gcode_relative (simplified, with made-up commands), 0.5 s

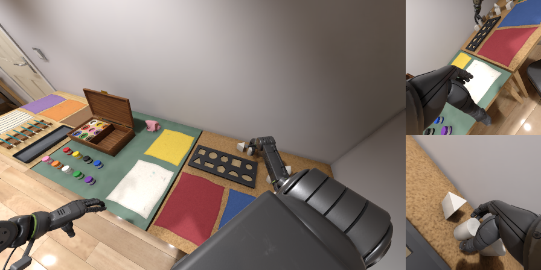R 382 -583 822, 0 0 -100, 73 -68 0, 56, tips 13 5 105, 20 74 105, 5 74 105, -9 34 56, -18 33 50. L 422 221 962, 0 0 -100, -34 94 0, 81, tips 13 10 103, 18 -89 104, 3 -90 105, -11 -90 102, -24 -88 86. Base. Camera 119 -44 1496, 58 -38 -72, -55 -84 0

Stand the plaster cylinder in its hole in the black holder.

T1 G91 G1 X0.0 Y0.0 Z0.0 A0.0 B0.0 C0.0 S39.4
T1 M100 (thumb) 0.2 4.5 0.0
T1 M100 (index) 0.0 -5.7 0.0
T1 M100 (middle) 0.0 -6.2 0.1
